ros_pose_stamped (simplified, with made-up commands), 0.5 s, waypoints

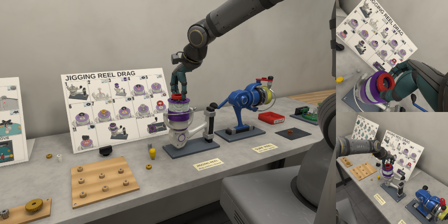R 466 203 216, 0 1 -100, 98 17 0, 41, tips 13 10 104, 20 64 106, 5 63 105. Base. Camera -198 400 390, 92 -22 -33, -23 -97 -1
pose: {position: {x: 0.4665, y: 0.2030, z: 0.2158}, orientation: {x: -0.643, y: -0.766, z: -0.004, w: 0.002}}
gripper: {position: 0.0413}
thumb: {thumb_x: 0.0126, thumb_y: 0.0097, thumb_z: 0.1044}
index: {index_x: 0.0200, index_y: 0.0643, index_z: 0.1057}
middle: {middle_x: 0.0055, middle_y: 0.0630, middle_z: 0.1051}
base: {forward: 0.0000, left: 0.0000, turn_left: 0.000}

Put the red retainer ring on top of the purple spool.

pose: {position: {x: 0.4674, y: 0.2025, z: 0.2082}, orientation: {x: -0.643, y: -0.766, z: -0.009, w: 0.002}}
gripper: {position: 0.0273}
thumb: {thumb_x: 0.0132, thumb_y: 0.0208, thumb_z: 0.1033}
index: {index_x: 0.0192, index_y: 0.0579, index_z: 0.1049}
middle: {middle_x: 0.0054, middle_y: 0.0576, middle_z: 0.1038}
base: {forward: -0.0006, left: 0.0003, turn_left: 0.000}
